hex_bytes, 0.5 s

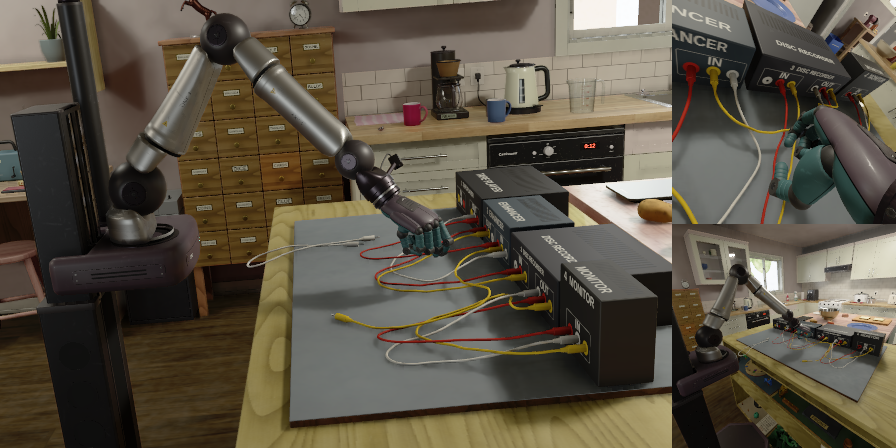R 141 478 1358, 12 99 7, 83 -6 -56, 11, tips 17 29 106, 18 66 108, 7 44 74, -10 40 66, -21 39 59. Base. Camera 547, -2 28 96, 100 8 0

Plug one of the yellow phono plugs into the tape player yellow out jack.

55E75E7CA9518543A4E1E800800800800800800800800800800800800800800800800800800
